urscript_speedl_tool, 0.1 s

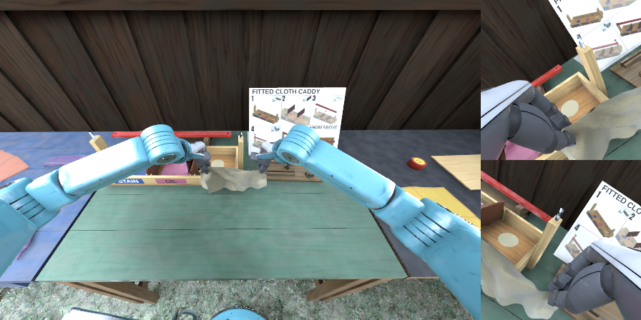R 71 429 387, -20 98 0, 1 0 100, 0, tips 13 40 125, 22 51 126, 4 56 124. L -115 430 388, 21 98 -1, 0 -1 -100, 0, tips 15 -38 125, 22 -51 126, 4 -53 125. Base. Head 8 45. Camera 1374, 0 71 70, 100 0 0

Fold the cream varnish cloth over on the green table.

speedl(in_tool([0.000, 0.000, 0.000, 0.00, 0.00, 0.00]), a=5) # right
rq_move(255) # right
set_thumb([0.000, 0.000, 0.000]) # right
set_index([0.000, 0.000, 0.000]) # right
set_middle([0.000, 0.000, 0.000]) # right
speedl(in_tool([-0.002, 0.001, -0.004, 0.05, -0.01, 0.01]), a=5) # left
rq_move(255) # left
set_thumb([0.000, 0.000, 0.000]) # left
set_index([0.000, 0.000, 0.000]) # left
set_middle([0.000, 0.000, 0.000]) # left
set_base([0.000, 0.000, 0.00])
set_head([0.00, 0.00])
